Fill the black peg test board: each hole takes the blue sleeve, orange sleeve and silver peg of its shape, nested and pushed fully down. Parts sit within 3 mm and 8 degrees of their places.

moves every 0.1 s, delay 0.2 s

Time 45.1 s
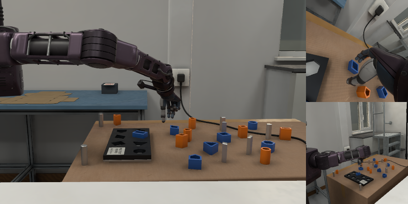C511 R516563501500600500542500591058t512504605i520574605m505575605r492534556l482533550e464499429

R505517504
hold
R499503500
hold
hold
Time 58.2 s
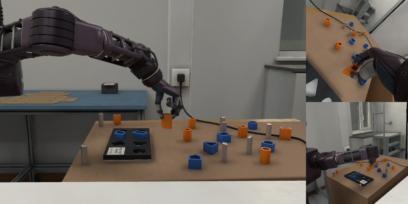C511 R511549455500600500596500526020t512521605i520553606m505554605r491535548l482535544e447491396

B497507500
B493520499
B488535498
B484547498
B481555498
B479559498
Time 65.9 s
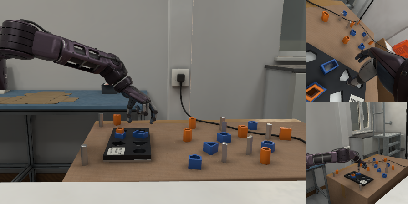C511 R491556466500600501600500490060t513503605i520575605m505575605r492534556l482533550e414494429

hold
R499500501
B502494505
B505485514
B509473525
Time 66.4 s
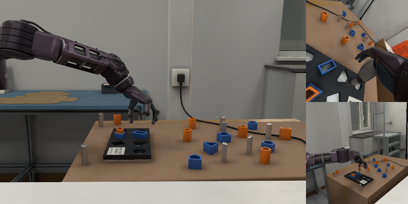C511 R491556465501600501600499491060t513503605i520575605m505575605r492534556l482533550e414494429

B513463534
B517454542
B519449547
B520445551
B521444552
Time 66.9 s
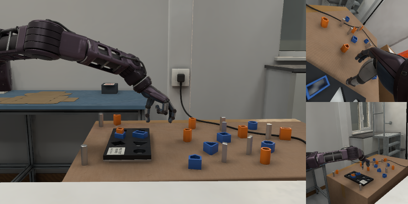C511 R508556470501600501600499502060t513503605i520575605m505575605r492534556l482533550e431494426

B521445551
B519449547
B516456541
B513463534
B509473525
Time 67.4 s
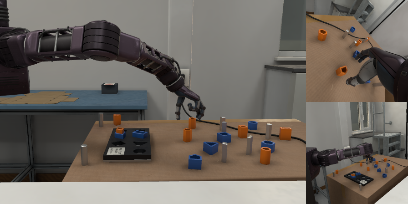C511 R535557484501600501598499521060t513503605i520575605m505575605r492534556l482533550e472494426

B505485514
hold
hold
hold
hold
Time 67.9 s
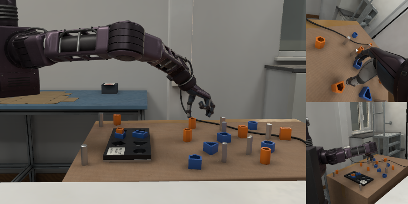C511 R541556488501600501597499526060t513503605i520575605m505575605r492534556l482533550e481494427

hold
hold
hold
hold
R510499498500499500500
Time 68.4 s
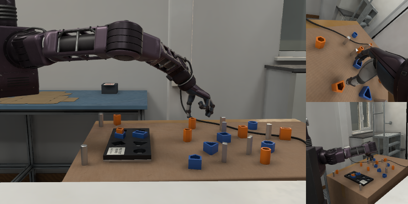C511 R541556488501600501597499526060t513503605i520575605m505575605r492534556l482533550e481494427

R524499496500498500500
R540501492499496500500
R548504491499495500500
R546515492499495500500
R538526494500495499500
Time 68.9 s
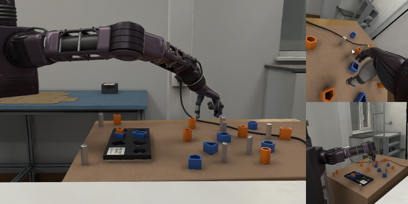C511 R551557486500600501596500529060t513503605i520575605m505575605r492534556l482533550e482495431

R522530496
R510525497500498499500
R501514499
hold
hold
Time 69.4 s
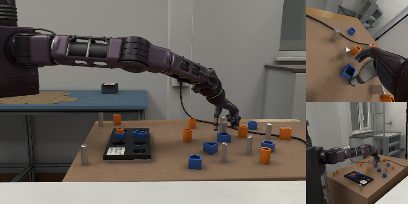C511 R564568483500600500594500535060t513503605i520576605m505575605r492534556l482533550e486503444

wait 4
R498498500
hold
hold
hold
R498505500t500503500i500495500m500495500
R498511500
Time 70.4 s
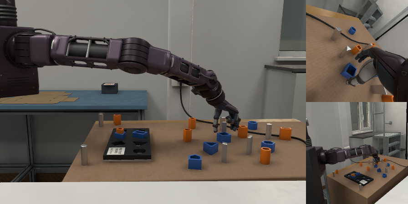C511 R564568483500600500594500535060t513503605i520576605m505575605r492534556l482533550e486504445

R498514500t500503500i500495500m500495500
R498512500t500503500i500495500m500495500
R498507500t499503500i500495500m500495500
Rt499503500i500495500m500495500
Rt500503500i500495500m500495500
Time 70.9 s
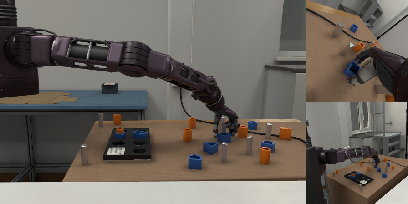C511 R564573483500600500594500535049t513507605i520568605m505568605r492534556l482533550e486506446

Rt500503500i500495500m500495500
Rt500504500i500495500m500495500
Rt500504500i500494500m500495500
Rt500505500i500494500m500495500
Rt500505500i500494500m500495500
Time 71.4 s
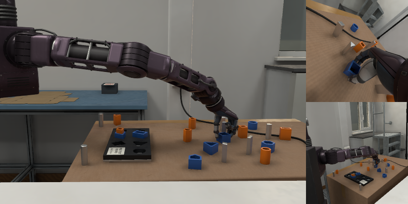C511 R564574483500600500594500535036t513511605i520560605m505560605r492534556l482533550e486507446

Rt500502500i499498500m500499500
Rt501507499i499497499m500498499r500500499
Rt501512498i499495498m500496498r500500497l500500498
Rl501500498
R499493500500499500500t501512498i499493498m500494498
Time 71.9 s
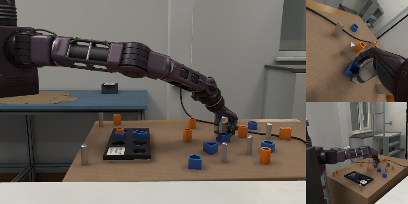C511 R564574483500600500594500535032t513513605i520557606m505558605r492534555l482533550e486507446

R498484500500497500500i499493499r500500498l501501498
R496472501500492500500t500511499m500495499r500500498
R491463501500487500500r500500498l500500498e499483483
R483459502500482500500r500500498l500500498e496481475
R473462503500480500500e493481470
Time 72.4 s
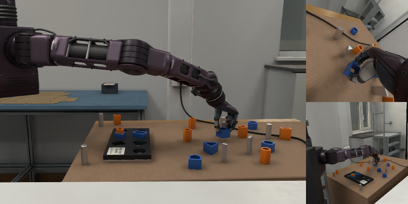C511 R563567483500600500591500541031t512513605i520557606m505557605r492534551l482534546e486505444

R463469505500479500500t501511498i499494498r500501498l500500498
R456479506500478500500
R452488507500478500500
R450495508500478500500
R449499508500479501500t502511499i500495499r500501499l500501499
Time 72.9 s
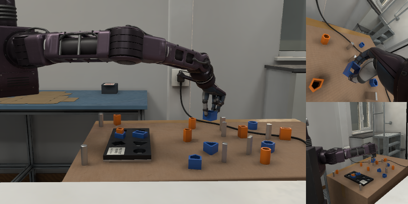C511 R549553485501600500574500568031t512513605i520557605m505557605r492535549l482534544e482497430

R448500508500479501500
R450500508500479501500
R454500507500480501500
R461500506500483501500
R471500505500488501500
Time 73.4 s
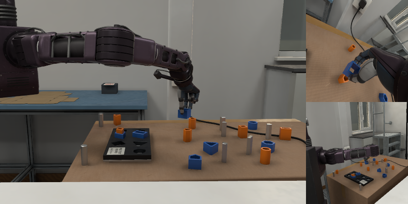C511 R527552489501600500547500588031t513513605i521557606m505557605r492535548l482535543e476498418

R482500503500493501500
R491500502
hold
hold
hold
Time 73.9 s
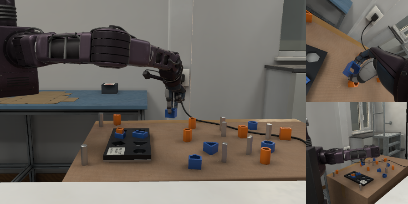C511 R517553491500600500533500594031t513513605i521557606m505557605r492535548l482535543e474499414

hold
hold
R499500501
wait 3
B497497500
B490488501
B480476502
B471465502
Rt500511498 B465458502
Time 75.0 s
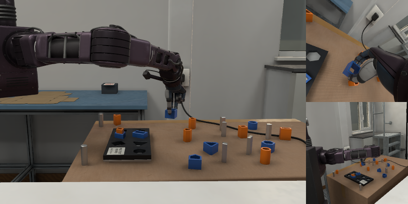C511 R517553487500600499533501594031t513513605i521557606m505557605r492535548l482535543e474499408

B463455502
B465457503
B471465502
B481477501
B491490500
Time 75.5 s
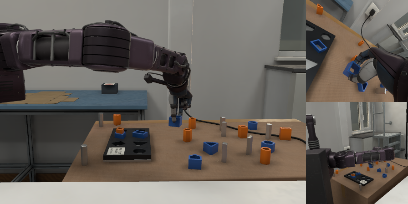C511 R519553460500600500533500595031t512513604i521557606m505557606r492535548l482535543e476499386

hold
hold
hold
hold
R500500498
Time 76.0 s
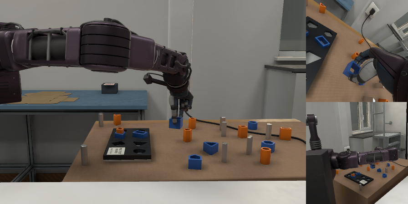C511 R518553457500600500532500595031t512513604i521557606m505557606r492535548l482535543e477499379

hold
hold
hold
hold
hold
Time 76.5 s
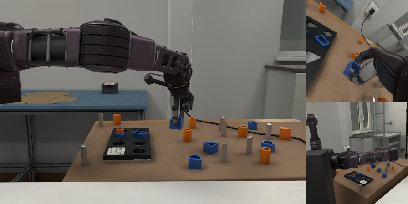C511 R519553456500600500533500595031t512513604i521557606m505557606r492535548l482535543e476499379

R491499502500496500500
R481499503500492500500
R469499504500487500500
R462500505500483500500
R456500506500480500500
R454500507500479500500
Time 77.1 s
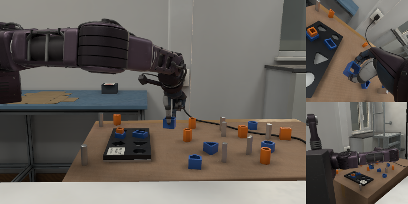C511 R511553457500600500522500598031t512513604i521557606m505557606r492535548l482535543e476499378

R453499507500479500500
R453499507500479500500
R453500507500479501500
R454502507500479501500
R455508507500478501500
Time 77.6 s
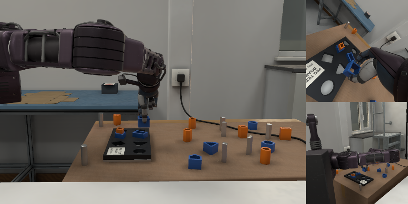C511 R490553460501600500488500599031t512513604i521557606m505557606r492535548l482535543e474500376

R459516506500479500500
R469525505500480500500t502510499m500494498
R480530503500482500500
R490528502500487501500
R496522501500493501500e506502509
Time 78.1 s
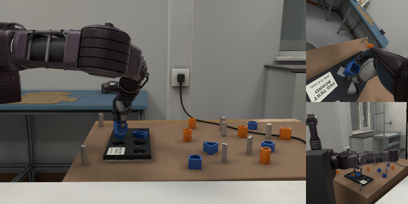C511 R472559463501600500456500590031t513513605i521557606m505557605r492535548l482535543e476501379

R499512501500497500500
hold
R499500500
Rt500511499m499495498
R499500500
R499501501
